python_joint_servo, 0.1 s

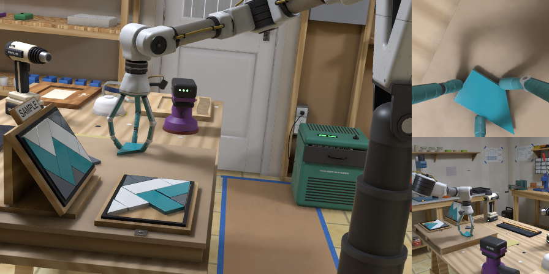R joints 56 52 -75 89 69 -78 -48, 581 -365 59, 0 0 -100, 9 100 0, 55, tips 0 -33 199, 31 17 199, -28 16 199. Torso joints 489. Base. Camera 450 1139 534, -4 -96 -28, -100 2 9
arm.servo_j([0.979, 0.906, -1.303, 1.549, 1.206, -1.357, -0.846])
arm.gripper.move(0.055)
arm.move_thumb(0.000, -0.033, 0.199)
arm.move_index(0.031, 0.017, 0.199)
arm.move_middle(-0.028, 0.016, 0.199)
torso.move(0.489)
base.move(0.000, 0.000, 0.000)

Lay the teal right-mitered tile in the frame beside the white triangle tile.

arm.servo_j([1.011, 0.920, -1.310, 1.589, 1.225, -1.385, -0.798])
arm.gripper.move(0.040)
arm.move_thumb(0.000, -0.027, 0.197)
arm.move_index(0.019, 0.011, 0.197)
arm.move_middle(-0.018, 0.011, 0.197)
